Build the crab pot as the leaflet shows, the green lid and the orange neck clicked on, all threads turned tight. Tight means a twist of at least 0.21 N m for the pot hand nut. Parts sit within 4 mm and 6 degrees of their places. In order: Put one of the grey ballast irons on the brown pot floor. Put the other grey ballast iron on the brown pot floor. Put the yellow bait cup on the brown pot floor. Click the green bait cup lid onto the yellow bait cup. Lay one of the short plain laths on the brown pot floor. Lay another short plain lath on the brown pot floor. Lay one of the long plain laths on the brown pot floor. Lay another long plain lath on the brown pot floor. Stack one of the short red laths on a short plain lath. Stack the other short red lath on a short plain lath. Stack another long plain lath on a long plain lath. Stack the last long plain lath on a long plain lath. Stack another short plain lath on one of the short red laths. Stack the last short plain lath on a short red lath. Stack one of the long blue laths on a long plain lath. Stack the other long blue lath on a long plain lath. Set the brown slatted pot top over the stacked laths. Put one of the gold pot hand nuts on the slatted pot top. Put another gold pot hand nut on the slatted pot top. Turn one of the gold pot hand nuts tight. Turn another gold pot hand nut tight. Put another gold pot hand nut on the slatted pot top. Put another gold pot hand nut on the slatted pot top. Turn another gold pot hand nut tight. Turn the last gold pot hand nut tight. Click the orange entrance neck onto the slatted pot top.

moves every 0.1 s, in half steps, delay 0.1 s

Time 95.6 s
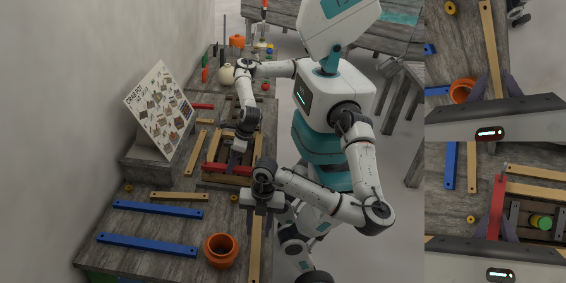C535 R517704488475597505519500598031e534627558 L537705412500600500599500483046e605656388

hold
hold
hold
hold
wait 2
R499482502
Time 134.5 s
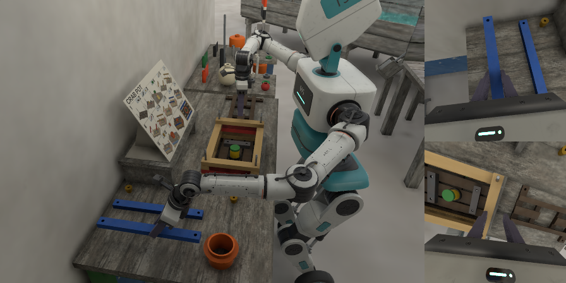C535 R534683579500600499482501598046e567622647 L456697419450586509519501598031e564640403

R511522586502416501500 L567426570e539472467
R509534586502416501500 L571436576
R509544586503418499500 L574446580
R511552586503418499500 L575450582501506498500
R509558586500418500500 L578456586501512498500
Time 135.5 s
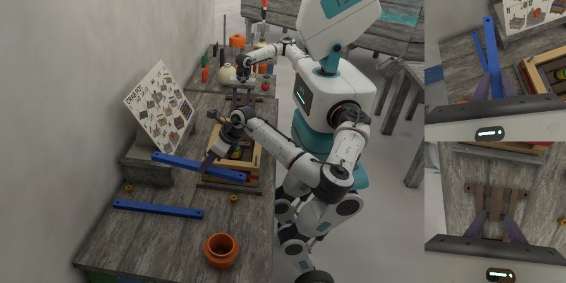C535 R539706617501600500402501517056e601634659 L498671465456587525550501586031e576632394

L585480598501564498500e491494505
R498500499 L587482599500570500500e482500510
L589486600502574501500e472502518
L590490598503576499500e462504525
L591496594501578498500e451502535
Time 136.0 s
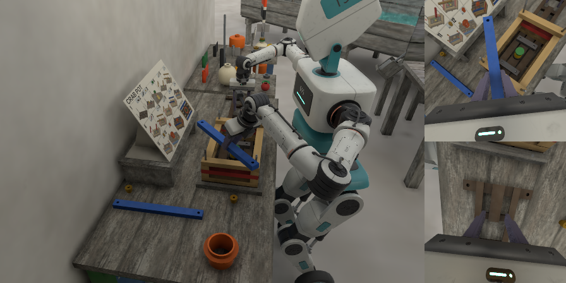C535 R539707617500600500401500517056e601634659 L520667489478587545590501543031e570631398

L592500592501574498500e447502540
L591504590503568499500
L584514582503550499500
L572524570500530500500
L547528546500514500500
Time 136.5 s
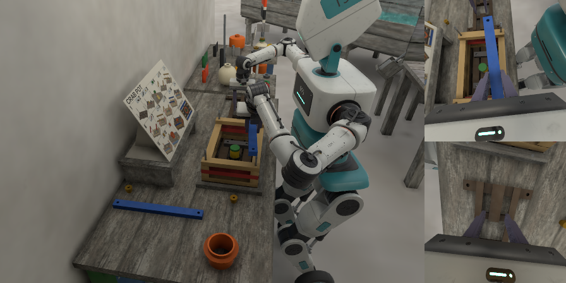C535 R539707617500600500401500517056e601634659 L544670513507587549599500485031e556632411

L523524522503504499500
L508516506
hold
hold
hold
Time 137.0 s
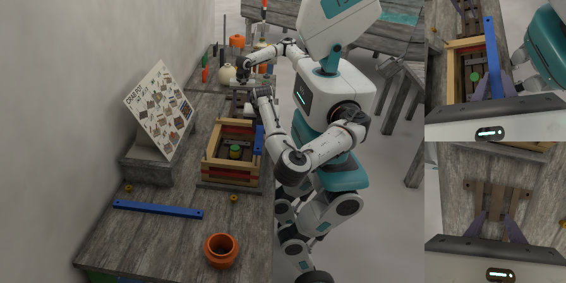C535 R539707617500600500401500517056e601634659 L549674517509586549598500481031e555634412

hold
L497504501
L497512503497500501500
L499514502
L499514502500500500500
L500514500
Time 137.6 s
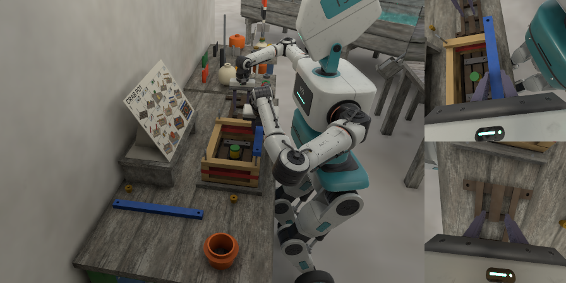C535 R539707617500600500401500517056e601634659 L549677518509587549598500481031e554636412

L500516500
hold
hold
hold
L500490500
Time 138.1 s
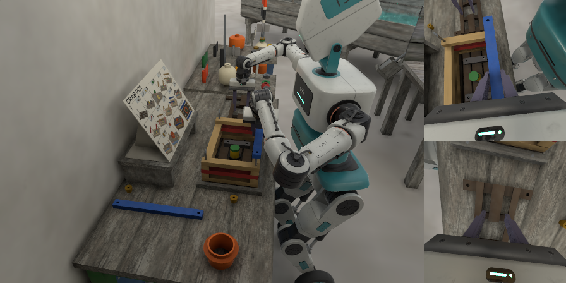C535 R539707617500600500401500517056e601634659 L549679517509587548598500481031e554637412

L500480500
L500476500
L500480500
L500488500
hold
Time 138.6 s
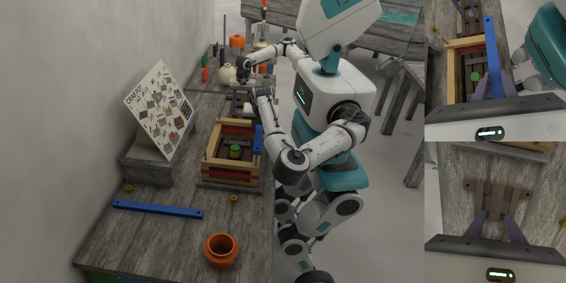C535 R539707617500600500401500517056e601634659 L549674517509587548598500481031e554634413

hold
hold
L500506500
L500512500
L500514500
L500514500
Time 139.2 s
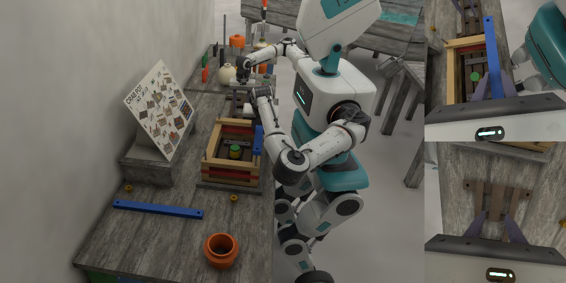C535 R539707617500600500401500517056e601634659 L549676518509587549598500481031e554636413

L500514500e503502493
Re502502501 L502514501500500500500
L501508503
L500502500
hold
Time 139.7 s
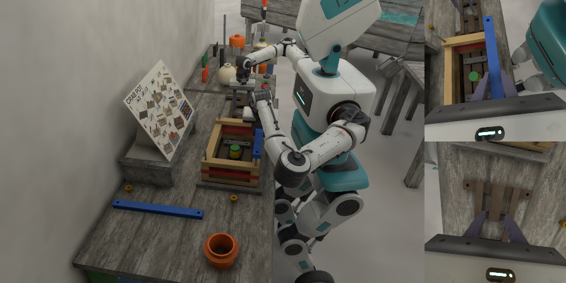C535 R539707617500600500401500517056e601635659 L549679517509587549598500481031e555636412

hold
L500506500
L500514500
L500520500
L500518500
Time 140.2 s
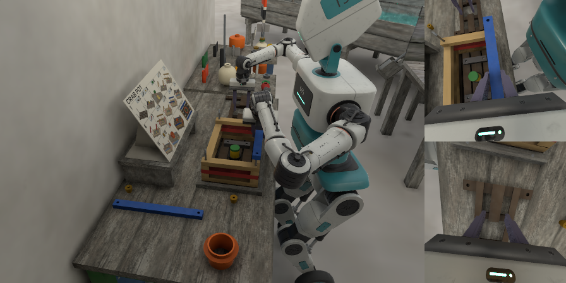C535 R539707617500600500401500517056e601635659 L549681517509587549598500481031e555637412

L500518500
hold
hold
L502508501
L504500502
hold
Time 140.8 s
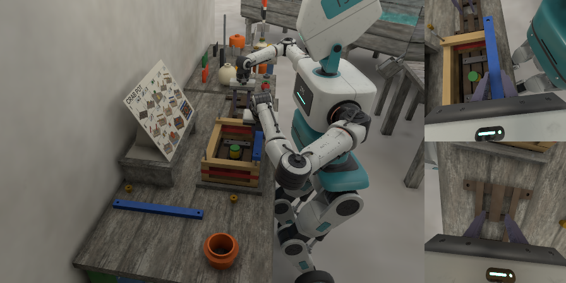C535 R539707617500600500401500517056e601635659 L549681517509586549598501481031e555637412

L503502503
L500504504
L498504504
L497504503
hold
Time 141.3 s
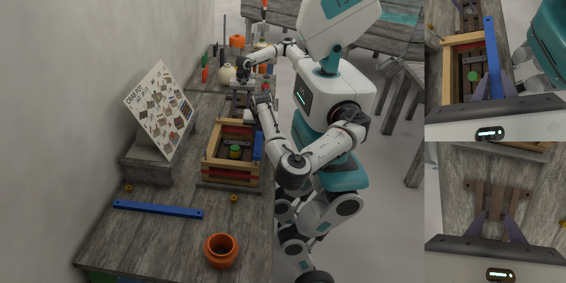C535 R539707617500600500401500517056e601635659 L549681517509586549598500481031e555637412

L497506501
L498506499
L499506497
R500500500 L501506498
L503506499
L502508501
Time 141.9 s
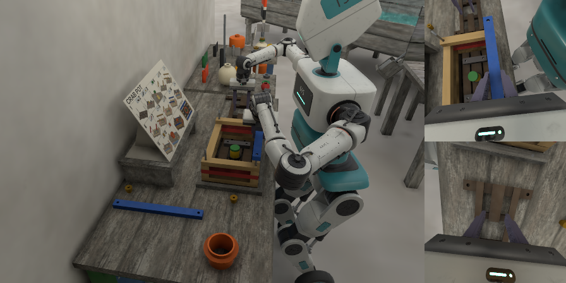C535 R539707617500600500401500517056e601635659 L549681517509586549598501481031e555637411

L502512501
L500516500
hold
L500518500
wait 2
L498508504
L498500504501500498500
L497500503
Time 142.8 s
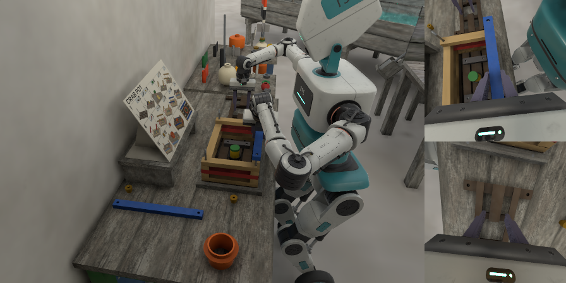C535 R539707617500600500401500517056e601635659 L549681517509586549598500481031e555638412

L496502500
L498504499
L502504496
L503504497
L505504498
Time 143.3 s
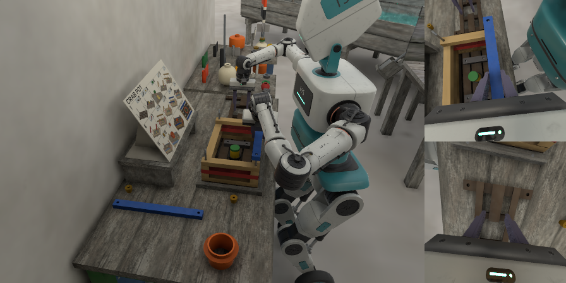C535 R539707617500600500401500517056e601635659 L549681517509586549598500481031e555638411

L504500502
L502500505
hold
L499500506
L498500505
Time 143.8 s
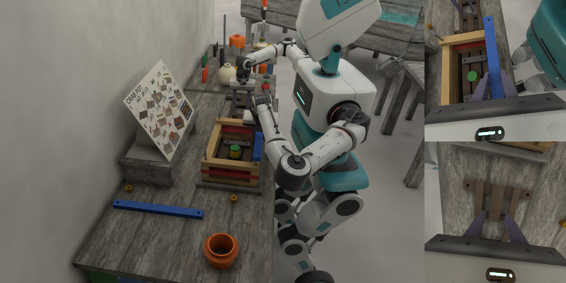C535 R539707617500600500401500517056e601635659 L549682517509586549598500481031e555638412

L496502505
L497506503
L501508503
L502506501
hold
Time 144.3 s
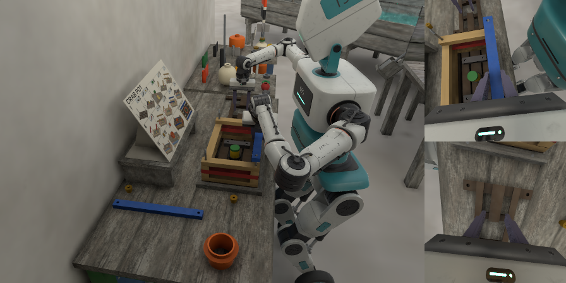C535 R539707617500600500401500517056e601635659 L549683517509586549598500481031e555639411

hold
hold
L501514503
L501526503
L501530503
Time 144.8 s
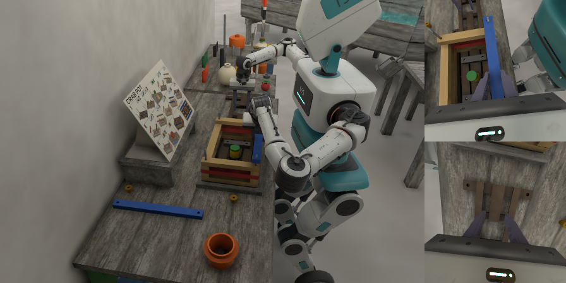C535 R539707617500600500401500517056e601635659 L549687517509586549598500481031e556640411

L501528503500500500515
L502518501
hold
hold
L500502500
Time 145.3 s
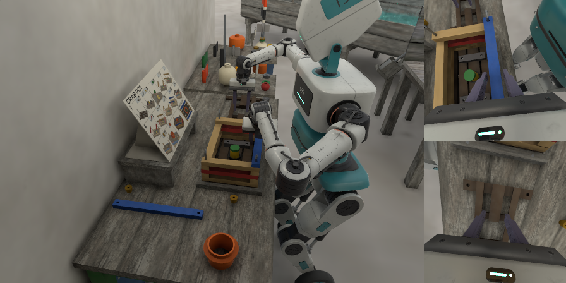C535 R539707617500600500401500517056e601635659 L549690518509586550598500481046e556642411

hold
hold
hold
L500484500
L496468498
L482454487499496502500
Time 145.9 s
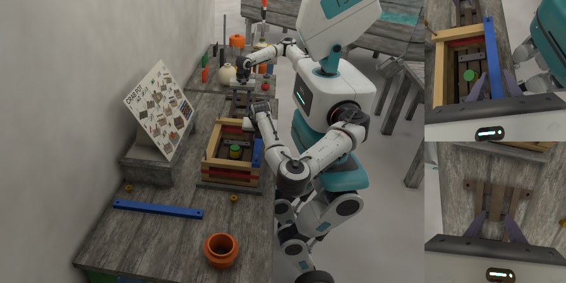C535 R539707617500600500401500517056e601635659 L549687518509586550598500481046e556641411

L464450473497488501503
L434466452494468499500e519468478
L410488437487446499500
L399502428486434498500
L397510422484430497500
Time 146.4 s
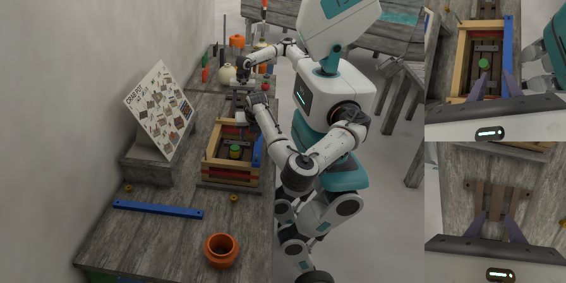C535 R539707617500600500401500517056e601635659 L529679504493590543598499519049e560634406

L399516423485430495500
L401520422485430493500
L403522423486430492500e487486514
L405524424486432492500e484486517
L407526425489438491500
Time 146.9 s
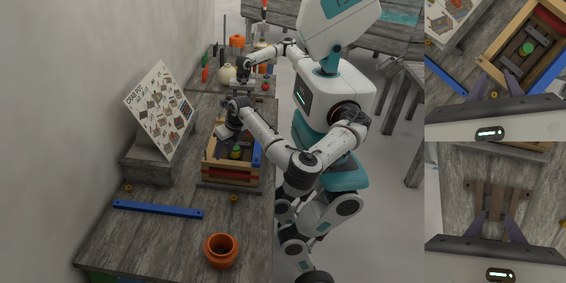C535 R539707617500600500401500517056e601634659 L505684484479595522570499571049e559631408

L408530427492442490500
L410534428493446490500
L411536429494452493500
L412540432496462494500
L413544434497474497500
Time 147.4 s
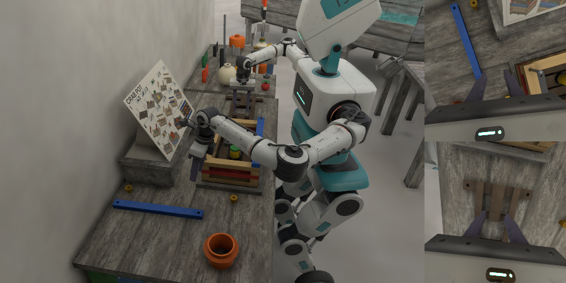C535 R539707617500600500401500517056e601635659 L480693464482598505526500597049e551633417

L421550442498488499500e472512542
L432552452
L454546470
L477536487
L490518498
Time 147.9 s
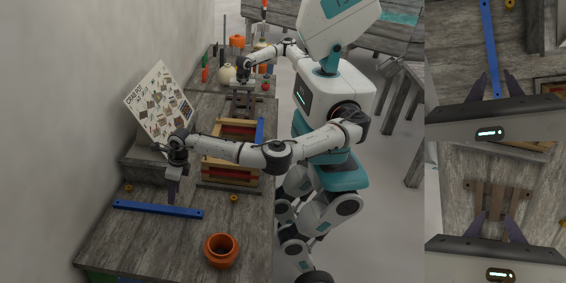C535 R539707617500600500401500517056e601635659 L462706451483599503517500599049e545638427

L497506501
hold
L500502500500500500500
hold
hold
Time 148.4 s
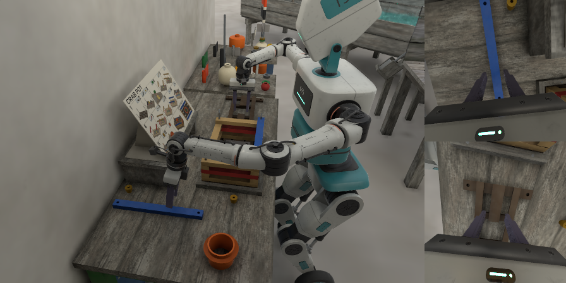C535 R539707617500600500401500517056e601635659 L462707451483598503517500599049e545638427

hold
hold
L500514500
L500530500
L498550499
L498562499
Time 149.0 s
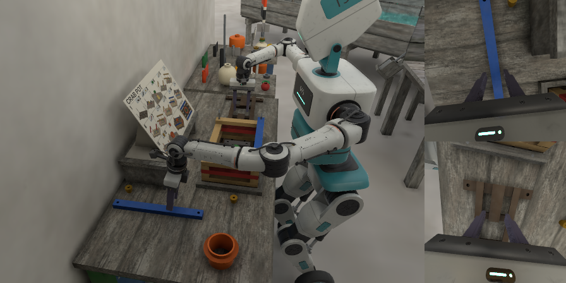C535 R539707617500600500401500517056e601635659 L462713451483598503517500598049e545641428

L500554500
L500534500
L500516500
hold
hold
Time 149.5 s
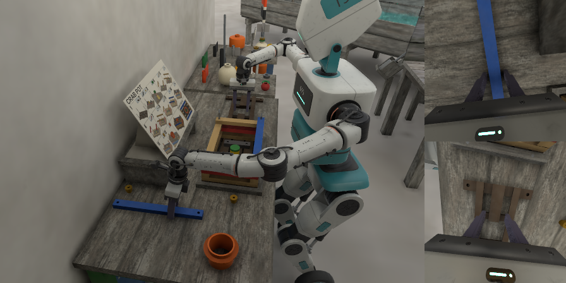C535 R539707617500600500401500517056e601635659 L462722451483598503517500598049e545646429

L500498500500500500468
hold
hold
hold
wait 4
L500484500
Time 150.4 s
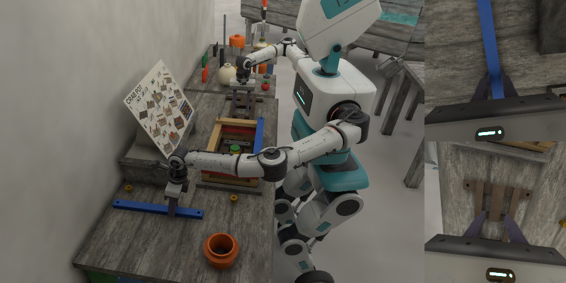C535 R539707617500600500401500517056e601635659 L462722451483598503517500598031e545646429

L504462500
L514428502
L528404506e516448461
L546394510
L565398512
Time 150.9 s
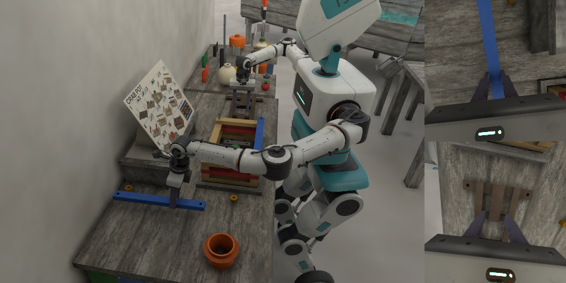C535 R539707617500600500401500517056e601635659 L466705452482598503517500599031e549636420

L578404516
L585410521
L592418524
L596424530e535466466
L596432541501502498500e529464476
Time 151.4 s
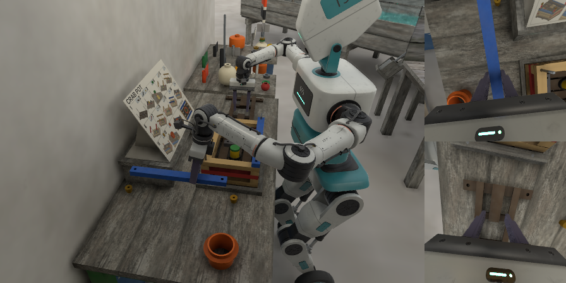C535 R539707617500600500401500517056e601635659 L489680457482598503517500599031e559626408

L592438553501508498500
L578448570501534498500
L560460586501562498500
L534474594501580498500
L510486595500586500500
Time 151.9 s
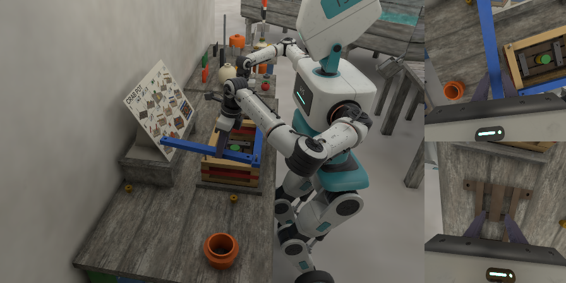C535 R539707617500600500401500517056e601634659 L509666475484598508548500588031e558621410

L492498595500588500500
L480504597502588501500e450500572
L470510600502588501500
L463516600502586501500
L461526595501576503500
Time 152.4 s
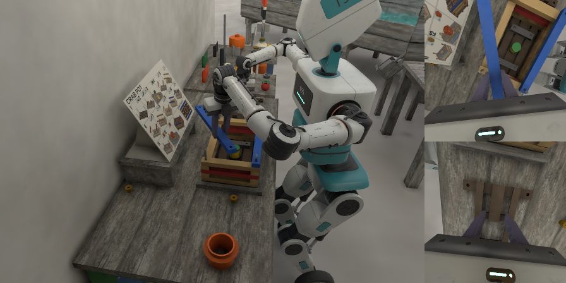C535 R539707617500600500401500517056e601634659 L505666502498599517598499521031e543622433

L461532581503562503500
L472534551501538503500
L485530524501516503500
L494516508
hold
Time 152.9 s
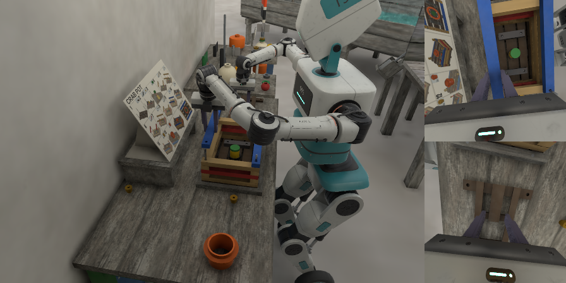C535 R539707617500600500401500517056e601634659 L498675517504599517598500481031e539626447

L500500500
hold
hold
L499504497
L499512497500502500500
L498514499
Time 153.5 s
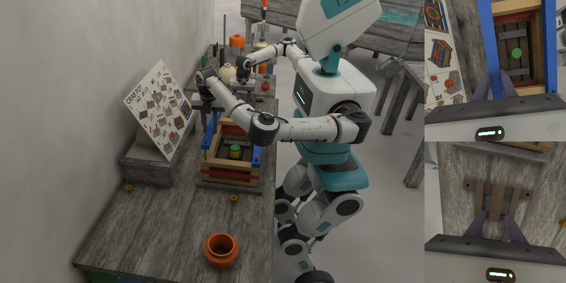C535 R539707617500600500401500517056e601634659 L498676517503599517598500481031e539627447

L498514499
L500514500e500504496
Re502502501 L500514500e500500496
hold
hold
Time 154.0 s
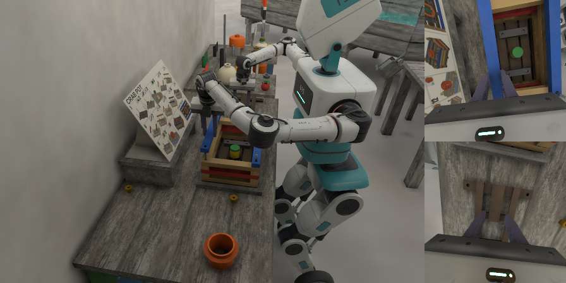C535 R539707617500600500401500517056e601635659 L498680517503599517598500481031e539628446

hold
hold
L502508501
L502516501
L500520500
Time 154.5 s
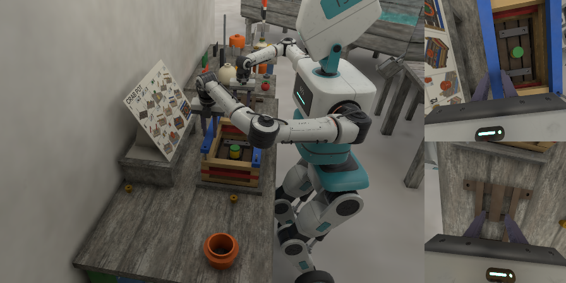C535 R539707617500600500401500517056e601635659 L498681517503599517598500481031e539629446

L498518499
L500512500
hold
hold
hold
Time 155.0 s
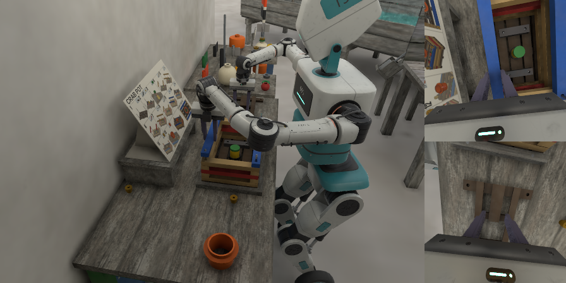C535 R539707617500600500401500517056e601635659 L498684517503599517598500481031e539630446

R500514500 L500512500
R500532500 L500526500
R502552501 L500530500
R502562501 L499526502
R502552501 L500516500
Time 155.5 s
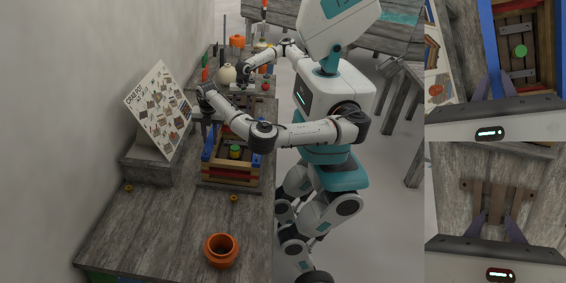C535 R539717617501600500401501517056e600635659 L498690517503599517598500481031e539633445

R500534500 L500504500
R498516499
hold
R500500500
R500500500500500500469 L500502500500498500515
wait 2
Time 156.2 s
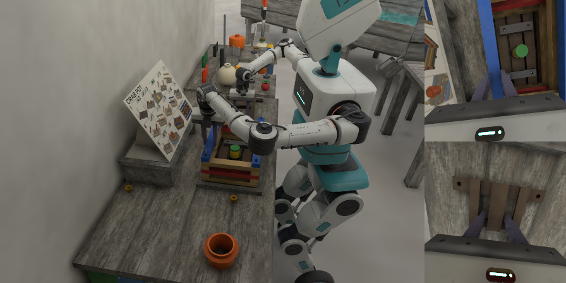C535 R539722617500600500401500517056e599635659 L498690517503599517598500481031e539634445

hold
hold
hold
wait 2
R500484500 L500482500
R498464499 L500462496
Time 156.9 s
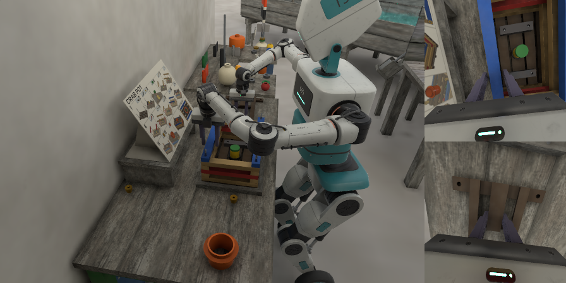C535 R539722617500600500401501517039e599635659 L498690517503599517598500482046e539633445

R498432495502500501500 L505438474
R497406488 L512426449e512462459
R493392477 L520436417e522470433
R490390465 L525462393498496499500e533488414
R487394450 L525486382496488498500e542500407
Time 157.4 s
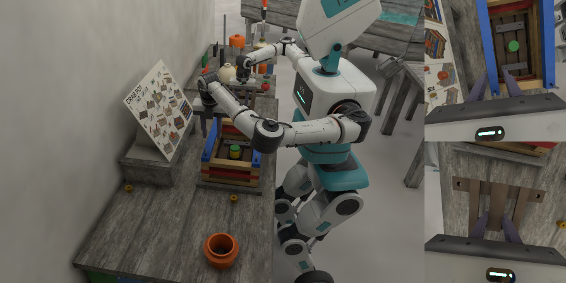C535 R538696612500600500402500517039e597633659 L502674500502599516599501483046e544627431

R484398438 L525500377494480499500e551498407
R485408427e422460478 L526514376489472500500
R484418418500500500500e416448466 L527522378489468500500
R484430409e415446459 L526530380488466497500
R485442399 L525536382486464496500
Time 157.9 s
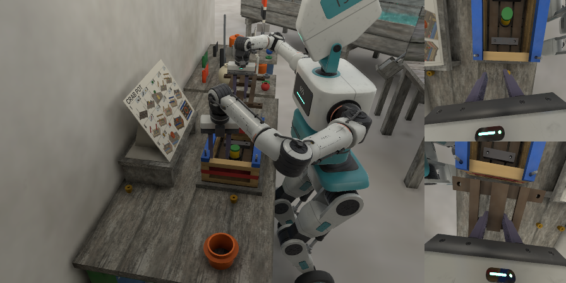C535 R533672591500600500402500518039e575622651 L509678466499600509600500510046e559628407

R485456392 L523542392488466497500
R488466387500500500500 L521546406490470498500
R489478383e421456418 L516542437492480499500
R489490383e430458413 L509532467495490498500
R488500385500500500500e435468407 L503518488
